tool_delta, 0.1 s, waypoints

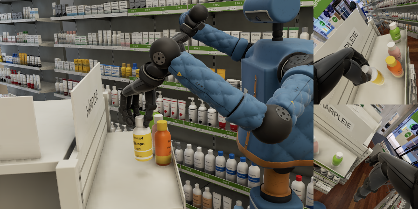R 54 189 1260, 0 100 0, -100 0 -3, 96, tips 17 -13 122, 29 106 123, 6 107 125, -18 107 121. L -55 269 858, -3 100 3, 73 5 -69, 20, tips 16 -28 123, 25 -65 125, 6 -64 124, -14 -59 121. Camera 426, -1 26 97, 100 5 0

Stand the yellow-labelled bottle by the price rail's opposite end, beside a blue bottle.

R499499501500500500500 L482551498501500501485t502485496i499510497m500504499r500500500
